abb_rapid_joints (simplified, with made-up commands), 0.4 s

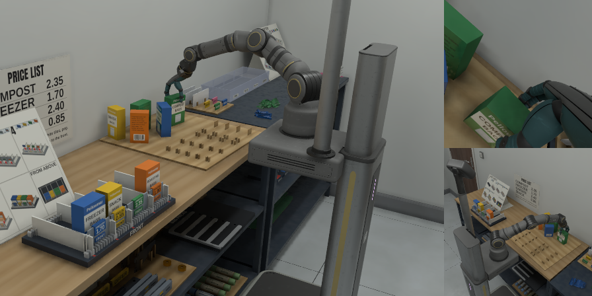R joints 30 60 27 57 -28 39 6, 653 -147 113, -14 3 -99, 98 -16 -14, 51, tips 12 7 104, 17 71 105, 3 71 105. Torso joints 580. Base. Camera -453 1726 757, 39 -84 -36, -89 -44 6
MoveAbsJ [29.7,60.5,27.3,56.9,-28.2,39.1,5.6], v10, fine, tool0;
g_MoveTo 50.7;
Set_thumb [12.2,7.4,104.4];
Set_index [17.4,70.6,105.3];
Set_middle [3.2,71.0,105.2];
Set_torso [579.5];
Set_base [0.0,0.0,0.0];

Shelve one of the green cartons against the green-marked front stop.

MoveAbsJ [29.7,60.5,27.3,56.9,-28.3,39.0,5.6], v10, fine, tool0;
g_MoveTo 39.5;
Set_thumb [12.2,13.4,104.4];
Set_index [17.4,65.6,105.3];
Set_middle [3.2,66.0,105.2];
Set_base [0.0,-0.2,0.0];
